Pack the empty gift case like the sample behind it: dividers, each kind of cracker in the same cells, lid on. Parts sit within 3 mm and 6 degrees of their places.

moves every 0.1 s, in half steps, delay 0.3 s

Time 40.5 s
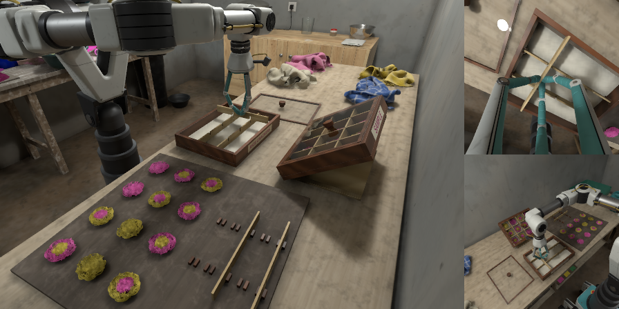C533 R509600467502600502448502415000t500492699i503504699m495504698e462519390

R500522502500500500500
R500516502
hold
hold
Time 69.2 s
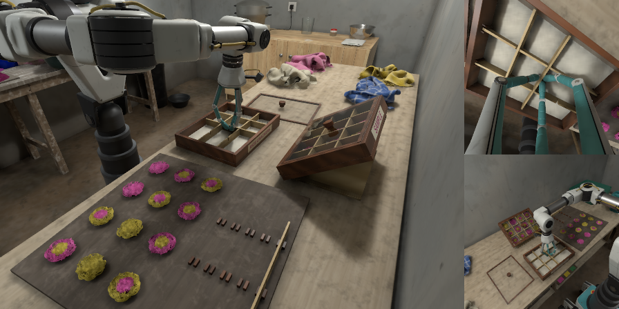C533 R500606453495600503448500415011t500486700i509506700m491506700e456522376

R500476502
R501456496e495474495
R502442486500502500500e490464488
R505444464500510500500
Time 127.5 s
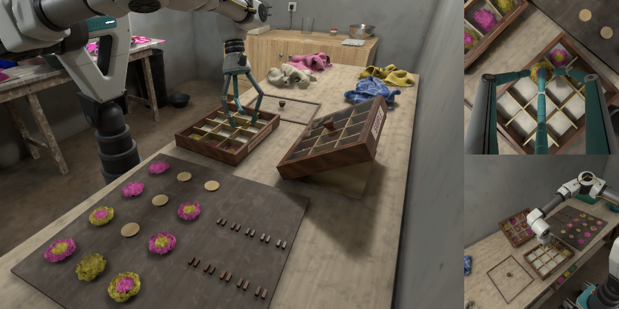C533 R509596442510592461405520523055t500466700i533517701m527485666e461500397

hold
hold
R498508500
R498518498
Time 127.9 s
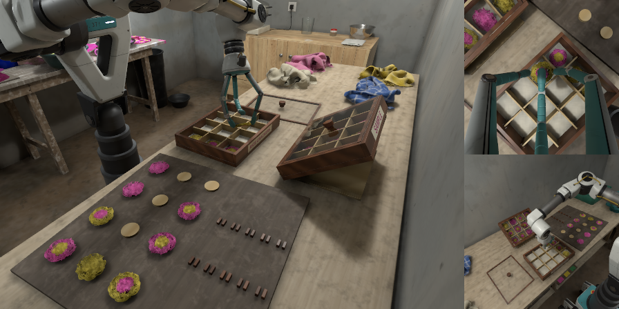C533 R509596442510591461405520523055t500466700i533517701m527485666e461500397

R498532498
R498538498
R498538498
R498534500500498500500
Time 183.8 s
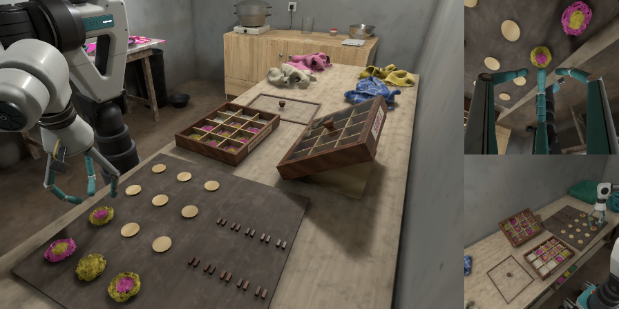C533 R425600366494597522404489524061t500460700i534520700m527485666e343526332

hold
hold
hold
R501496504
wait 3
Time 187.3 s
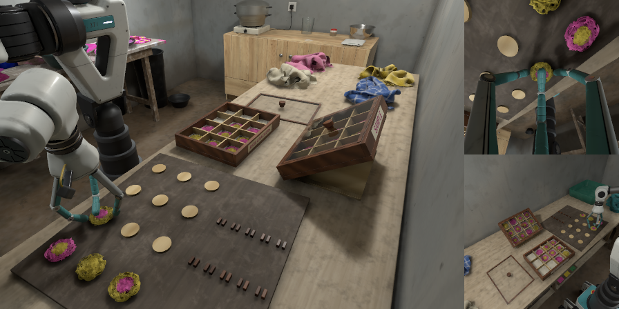C533 R427608361494597522404488524056t500464700i531519700m527485666e345527332

Ri495491499
Ri496491499
hold
hold
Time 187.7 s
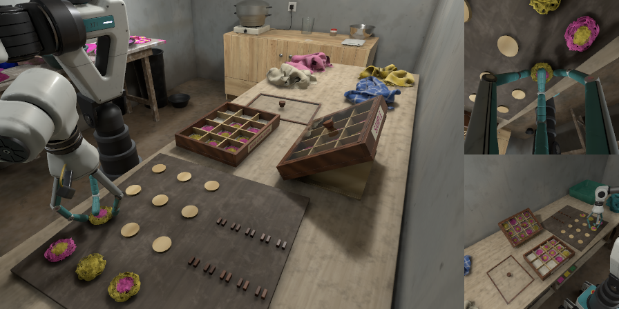C533 R427608361494597522404488524054t500467700i531519700m527485666e345527332

R501482504
R503468509
R515454533496500499500
R531452563492500497500
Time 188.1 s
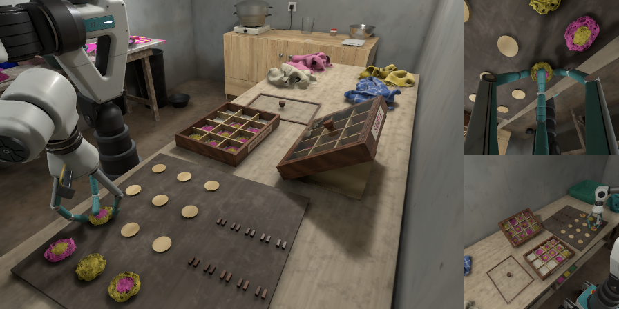C533 R427608361494597522404488524054t500466700i532518700m527485666e345527332

R546460594488500496500
R556470614486500496500
R562478623484500498500e628472483
R564482627484500496500
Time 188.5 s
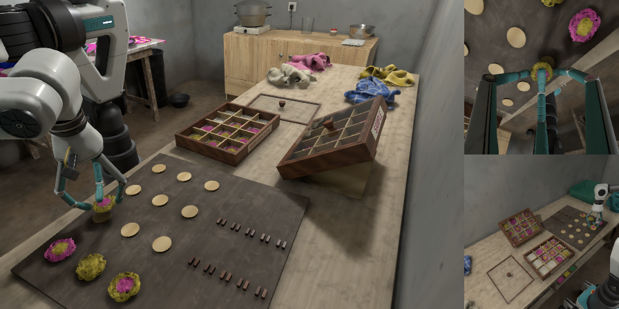C533 R430601367495598520404490525055t500466700i532518700m527485666e347525331

R563484629484500496500
R561484629484502496500
R561484629486502496500e674468528
R563484629486502496500e679464545
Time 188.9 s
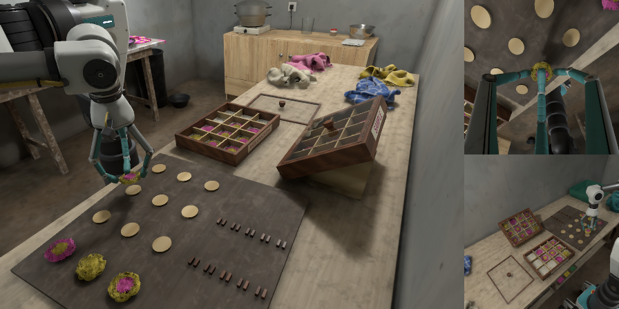C533 R442598388497599510403495525055t500466700i532518700m527485666e374520328

R564484627484500496500e677462559
R564484627485500494500e672464577
R561484629485500494500e666462594
R561484629485500494500
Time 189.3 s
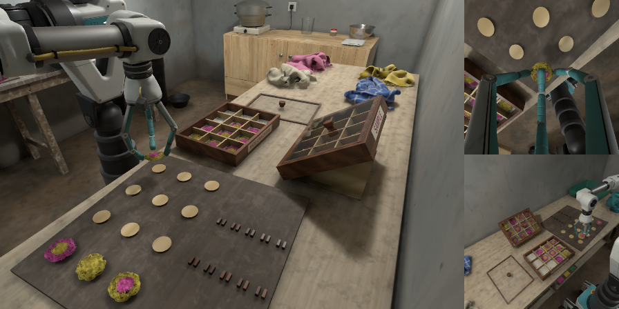C533 R451596405498600502404498526055t500466700i532518700m527485666e397516332

R561484629484500496500
R563486629484500496500
R563486629486502496500
R563486629485502494500
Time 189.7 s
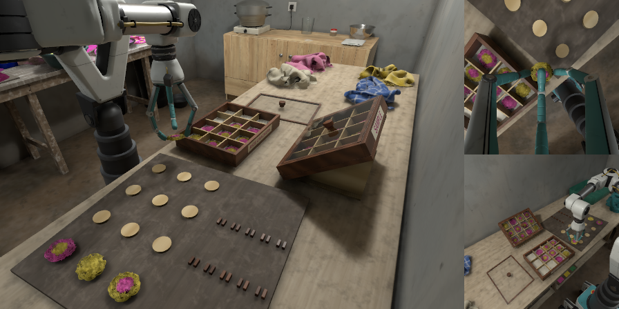C533 R462593425501600493404503526055t500466700i532518700m527485666e426509346

R563484629485500494500
R563486629485500494500
R564486627485500494500
R562488625484500496500
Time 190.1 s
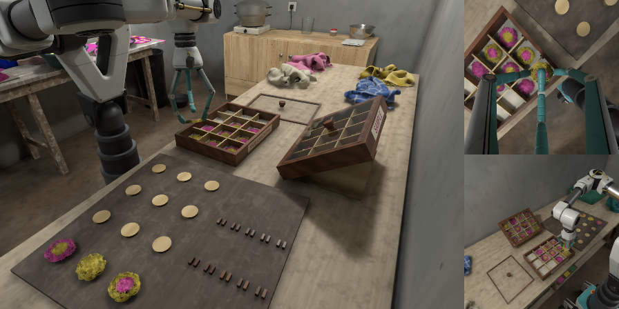C533 R474591447504598483404508526055t500466700i532518700m527485666e452504375

R555500616486500496500
R546516600488500496500
R531532565
R517536535
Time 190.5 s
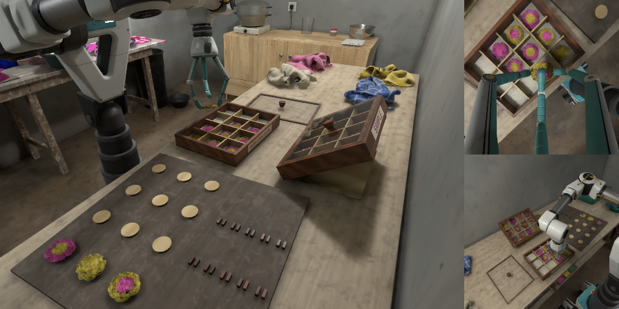C533 R484589464505597475404512526055t500466700i532518700m527485666e460502394

R506528513
hold
R498506502
R498502502500500498500
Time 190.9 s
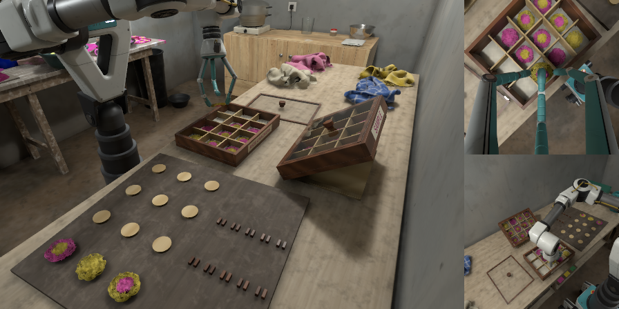C533 R489594475506596471404514525055t500466700i532518700m527485666e465505411

R498500500
R498498500
hold
hold
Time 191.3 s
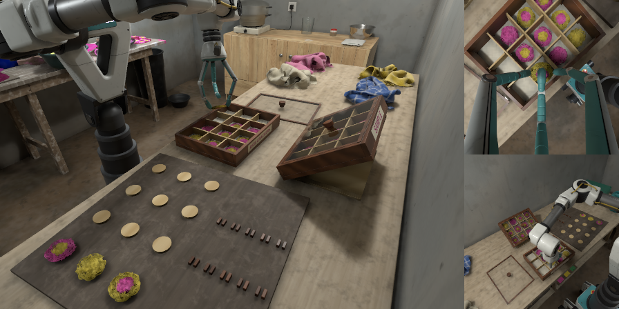C533 R489596475507596471404514525055t500466700i532518700m527485666e465505411

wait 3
R498498500
hold
hold
R498510500
R496520499
R496532499
R498538502
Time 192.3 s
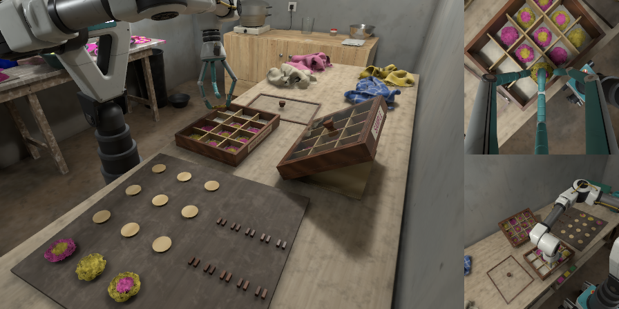C533 R489596475507596471404515525055t500466700i532518700m527485666e465505411

R498540502
R500536502
R498530502
R498524500
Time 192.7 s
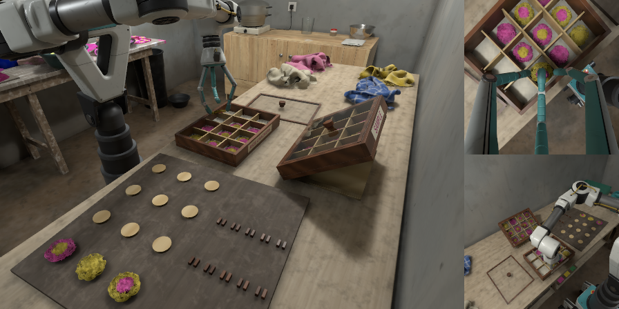C533 R489602474507596471404515525055t500466700i532518700m527485666e466508411

R498516502
hold
hold
hold
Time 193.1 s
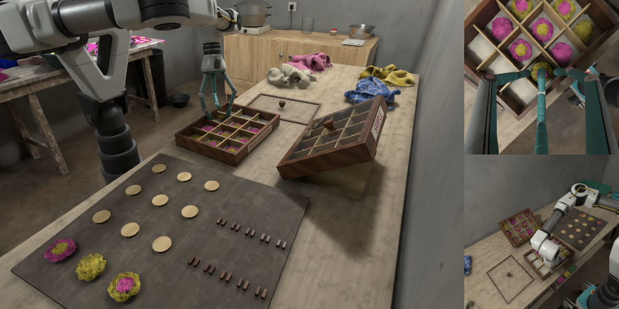C533 R489606474507596471404515525055t500466700i532518700m527485666e466510412

hold
Rt500494500i504502500
Ri505503500
Rt500493500i505503500
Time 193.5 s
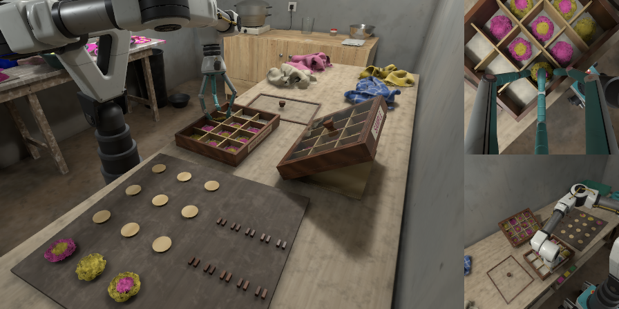C533 R489607474507596471404515525055t500466700i532518700m527485666e466511412

Rt500497500i501501500
Rt500501500i499500500
Rt500503500i497499500
hold
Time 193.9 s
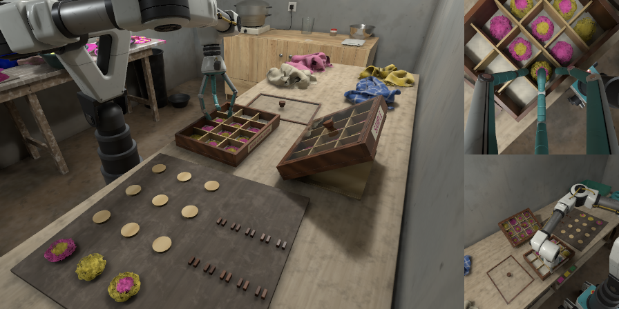C533 R489607475507596471404515525062t500460700i536520700m527485666e466511412

Rt500501500i499500500
Rt500498500
Ri501501499
hold
Rt500499500
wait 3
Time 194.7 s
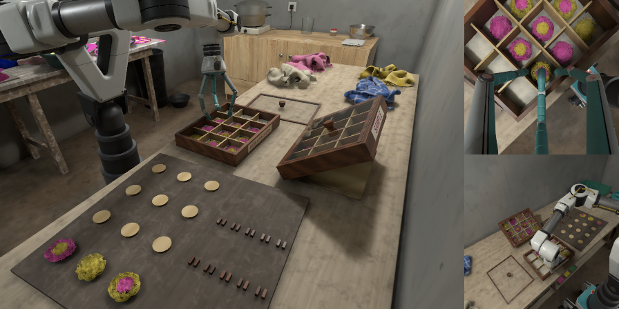C533 R489607474507596471404515525061t500460700i534520699m527485666e466511412

hold
R498488500
R498476500
R498456502
R498442502
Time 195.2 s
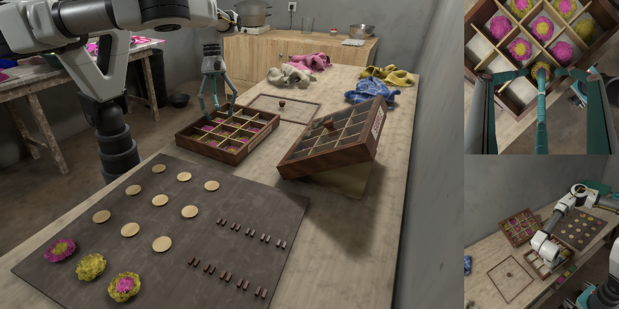C533 R489607474507596471404515525061t500460700i534520699m527485666e466511412

R500442502
R500454500
R500472502
hold
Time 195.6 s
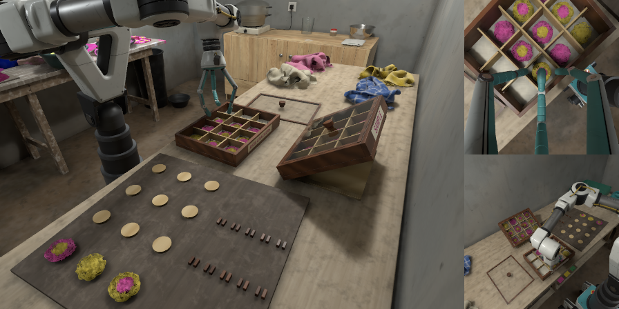C533 R489600474507596472404515525061t500460700i534520699m527485666e465507411

R498492502
hold
hold
hold
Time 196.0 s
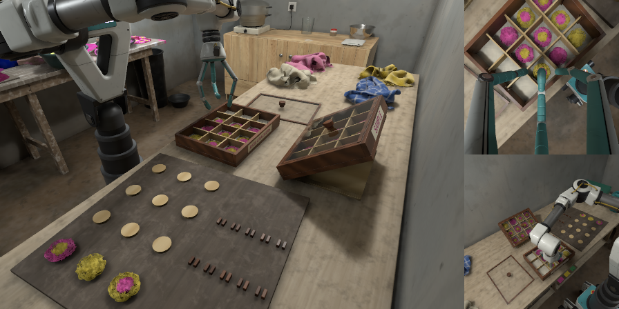C533 R489596474507596472404515525061t500460700i534520699m527485666e465505411

B498503503
B491512512
B482525523
B474536533
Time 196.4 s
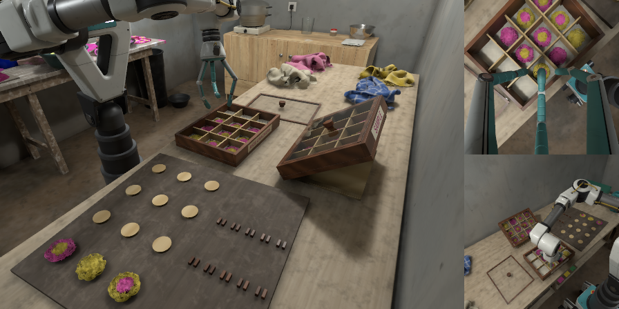C533 R489595475507596472404515525061t500460700i534520699m527485666e465505411

B469543540
R504502511 B467545543
B468542541
B473535535
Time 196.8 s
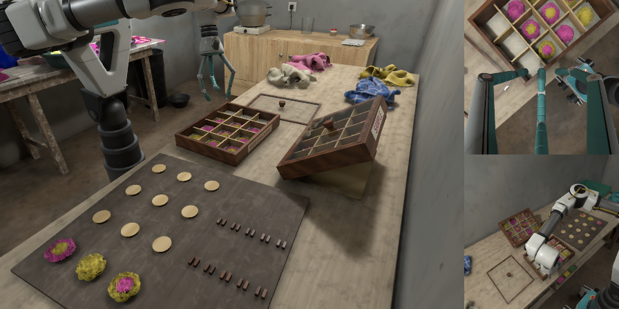C533 R487595496509596473403515518061t500460700i534520699m527485666e468505428

B480524525
B490511513
hold
hold
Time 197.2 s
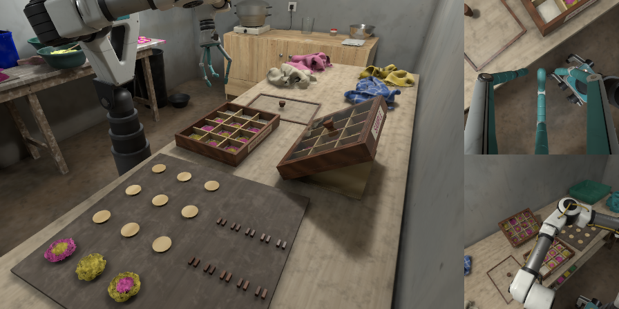C533 R483596534513595473401515505061t500460700i534520699m527485666e472505464

hold
hold
hold
hold
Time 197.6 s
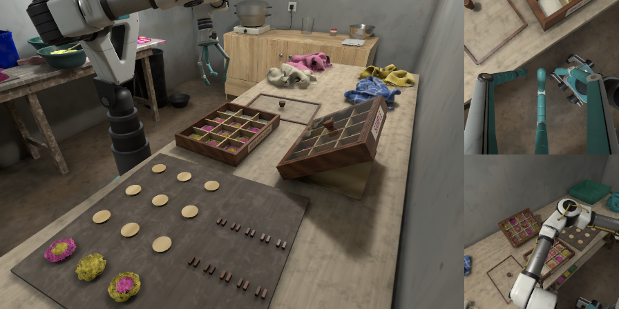C533 R482595532513596474401515505061t500460700i534520699m527485666e472504464

hold
hold
hold
R498496500
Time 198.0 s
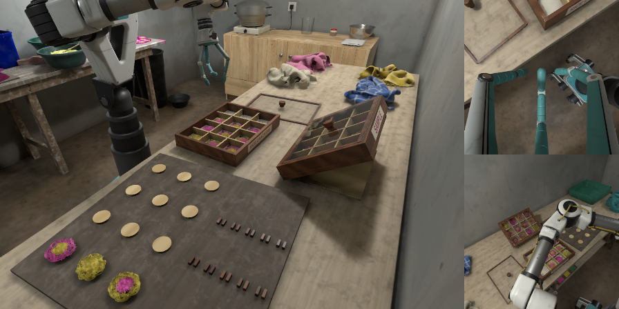C533 R482595533513596474401515505061t500460700i534520699m527485666e472505466

R496482497
R496468489
R488464458504502501500
R479470422506502503500
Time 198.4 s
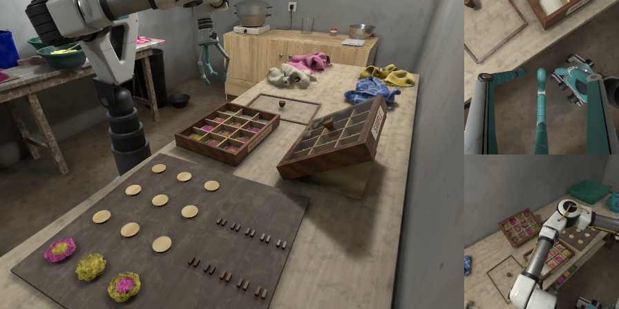C533 R482595533513596474401515505061t500460700i534520699m527485666e472505465

R472480389510504503500
R467490370510504503500
R464496363510504503500
R462500361509504505500
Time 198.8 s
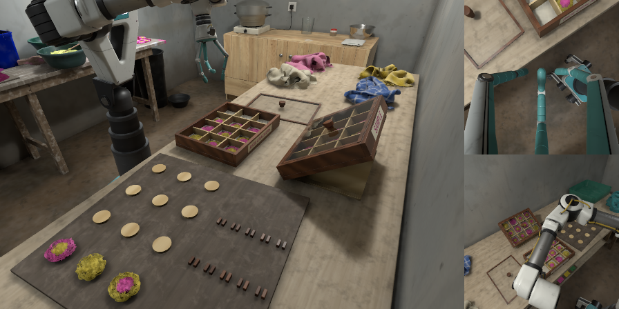C533 R481590526512596475401514506061t500460700i534520699m527485666e472502459

R464500361509504505500
R464502361509506505500
R464502361509506505500
R464500361509506505500
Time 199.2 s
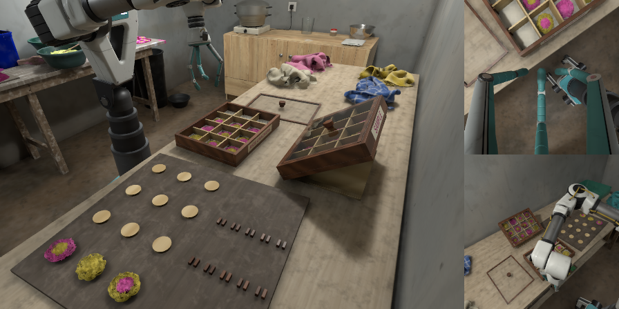C533 R475590504510598481401512509061t500460700i534520699m527485666e468501433

R464500363510504503500
R464500363510504503500
R464502363510504503500e359524361
R464502363509504505500
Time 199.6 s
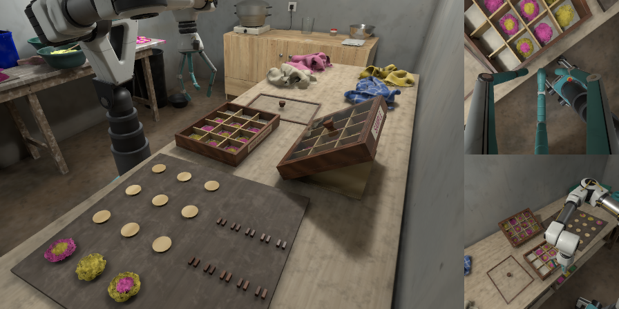C533 R469590478507599488401508513061t500460700i534520699m527485666e451505400

R466502363509504505500
R466502365509504505500
R466500363510506503500
R466500363510506503500
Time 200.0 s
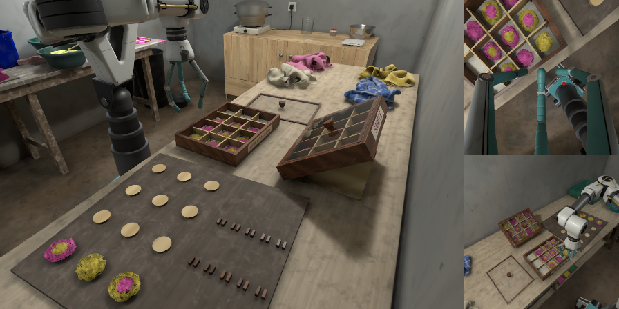C533 R464591458505600493401506515061t500460700i534520699m527485666e434508383

R464500363510504503500e320534448
R464502363510504503500e329532466
R466500363510504503500e341530480
R466500363510504503500e354532490
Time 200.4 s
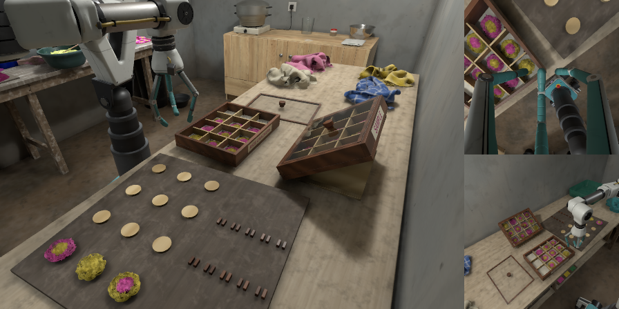C533 R459591436502600499402503518061t500460700i534520699m527485666e406514368

R466500361509504505500e371528499
R466502361509504505500
R466500363510506503500
R466502363510506503500
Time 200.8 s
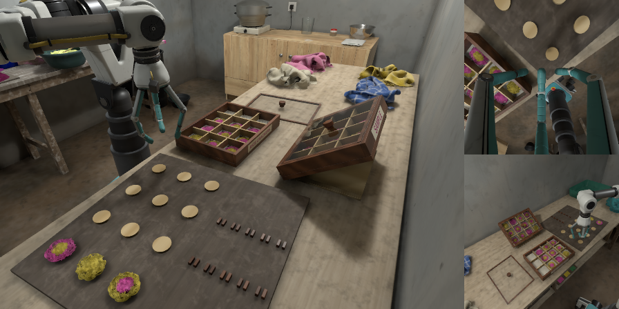C533 R452592411500600506402499520061t500460700i534520699m527485666e374520363

R464500361510506503500
R466500361510504503500
R464502361508504503500
R466502361508504503500
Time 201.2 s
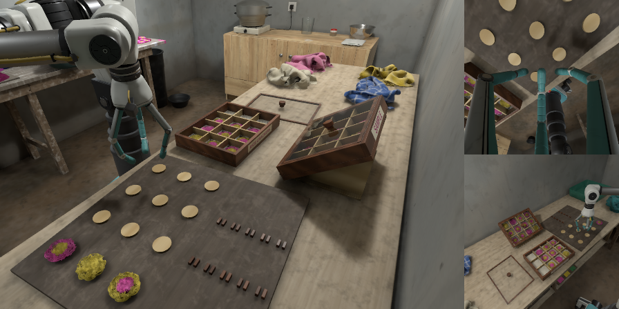C533 R447592391498599512403495523061t500460700i534520699m527485666e363523364

R464500361507504505500
R466500361509504505500
R466500363510504503500
R466504365510504503500
